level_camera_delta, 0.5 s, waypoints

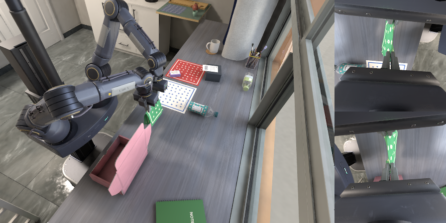R -73 708 635, 6 99 9, 92 -2 -39, 3. L -39 708 716, -4 99 -10, -92 1 40, 2. Base. Camera 891, 3 75 66, 100 -4 0

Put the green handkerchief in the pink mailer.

R398453372495500488503 L398453372494500487503 B500500500
